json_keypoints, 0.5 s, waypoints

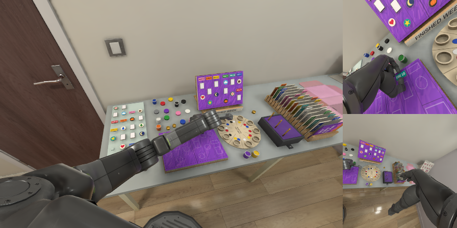R 366 -320 583, 0 0 -100, 100 0 0, 96, tips 15 -12 123, 21 106 124, 4 106 125, -13 107 122, -28 104 102. L 573 49 20, -2 -1 -100, -85 -53 2, 7, tips 18 -31 107, 18 -62 108, 7 -43 69, -10 -41 61, -21 -40 55. Base. Head 20 46. Camera 75 26 644, 64 24 -72, 35 -94 -1
{"right": {"points": [365.3, -319.9, 702.7, 307.5, -320.2, 582.6, 423.5, -319.8, 582.8], "thumb": [15.0, -12.0, 123.1], "index": [21.1, 105.6, 124.2], "middle": [3.9, 106.3, 125.3], "ring": [-12.5, 106.7, 121.6], "little": [-28.2, 104.4, 102.2]}, "left": {"points": [574.7, 50.1, 140.2, 561.4, 41.9, 20.4, 584.3, 56.3, 20.0], "thumb": [17.6, -30.7, 106.8], "index": [18.3, -62.0, 108.3], "middle": [6.6, -43.3, 68.8], "ring": [-9.5, -41.0, 60.8], "little": [-21.2, -40.3, 55.3]}, "base": [0.0, 0.0, 0.000], "head": [0.354, 0.795]}

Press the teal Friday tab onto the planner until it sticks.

{"right": {"points": [365.4, -319.8, 702.7, 307.7, -320.1, 582.5, 423.7, -319.8, 582.8]}, "left": {"points": [572.6, 49.2, 149.6, 554.9, 38.7, 30.4, 580.3, 54.7, 29.1], "thumb": [17.6, -29.3, 106.8], "index": [17.3, -64.5, 108.3], "middle": [6.6, -43.3, 72.9], "ring": [-9.5, -40.9, 64.2], "little": [-21.4, -39.4, 58.8]}, "base": [-0.2, 0.2, 0.000]}
